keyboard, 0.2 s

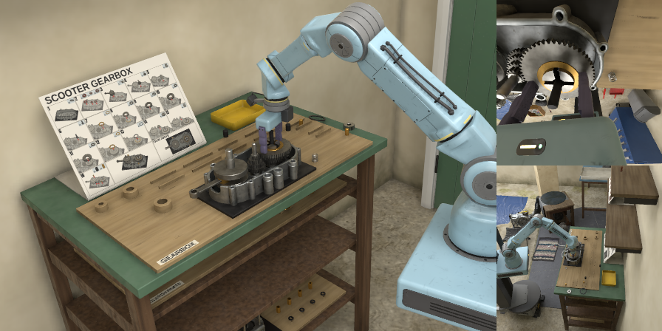R 24 743 1438, -2 100 0, 53 1 85, 68. Camera 847, -4 50 87, 100 8 0

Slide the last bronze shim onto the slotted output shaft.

> r8 w1 z4
